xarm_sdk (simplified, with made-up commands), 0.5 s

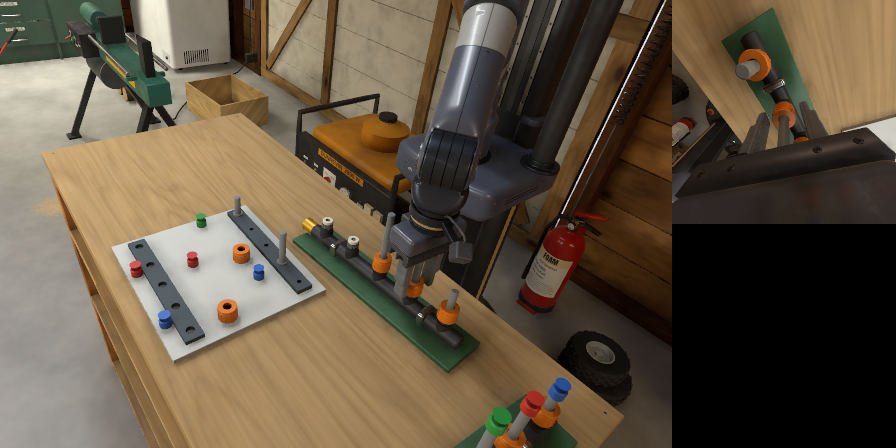R 469 270 72, -1 0 -100, 100 -7 -1, 46. Base. Camera 928 588 577, -53 -60 -60, -79 60 10
arm.set_servo_cartesian([468.7, 270.2, 72.1, -179.5, 0.2, 86.0])
arm.set_gripper_position(354)
base.move(0.0, 0.0, 0.0)

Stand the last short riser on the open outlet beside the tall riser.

arm.set_servo_cartesian([469.0, 270.0, 128.0, -179.5, 0.2, 85.9])
